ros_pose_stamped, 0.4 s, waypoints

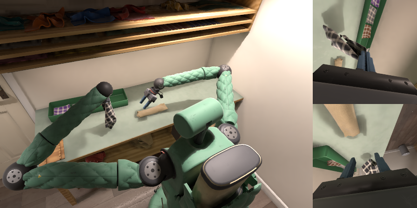R 624 45 149, 0 64 -77, -100 1 0, 56. L 618 323 335, 68 -1 -73, 73 -1 68, 2. Base. Camera -263 420 1045, 64 -36 -68, -45 -89 4
right_pose: {position: {x: 0.6240, y: 0.0445, z: 0.1492}, orientation: {x: -0.661, y: 0.669, z: 0.241, w: 0.241}}
right_gripper: {position: 0.0562}
left_pose: {position: {x: 0.6178, y: 0.3234, z: 0.3347}, orientation: {x: 0.662, y: 0.653, z: 0.259, w: 0.260}}
left_gripper: {position: 0.0023}
base: {forward: 0.0000, left: 0.0000, turn_left: 0.000}

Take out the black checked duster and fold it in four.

right_pose: {position: {x: 0.6240, y: 0.0446, z: 0.1492}, orientation: {x: -0.661, y: 0.669, z: 0.241, w: 0.241}}
left_pose: {position: {x: 0.6178, y: 0.3236, z: 0.3347}, orientation: {x: 0.662, y: 0.653, z: 0.260, w: 0.261}}
left_gripper: {position: 0.0000}
